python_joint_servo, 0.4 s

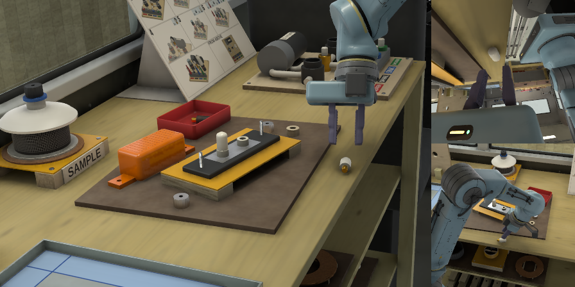R joints 60 21 21 114 -12 84 -172, 356 -199 912, -11 49 -86, -97 -23 -1, 28. Torso joints 395. Camera 97 807 1331, 42 -83 -38, -90 -43 -6
arm.servo_j([1.042, 0.365, 0.369, 1.994, -0.216, 1.467, -3.008])
arm.gripper.move(0.028)
torso.move(0.395)

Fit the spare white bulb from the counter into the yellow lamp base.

arm.servo_j([1.080, 0.387, 0.423, 2.011, -0.210, 1.417, -2.959])
